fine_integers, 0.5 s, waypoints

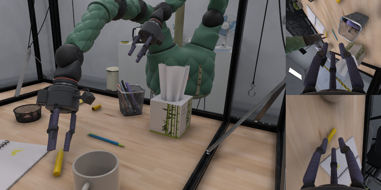R 724 -634 52, 58 -16 -80, 77 -22 60, 34. L 403 -359 222, 46 -58 -68, -49 47 -73, 35. Camera 1249 -557 348, -92 25 -31, 25 97 2
72376,-63370,5151,20577,15568,5181,3369,40274,-35881,22190,-10043,24928,-11307,3451

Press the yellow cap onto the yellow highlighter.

72222,-63143,3431,20650,15484,5148,3368,40213,-35832,22245,-10044,24928,-11308,3452
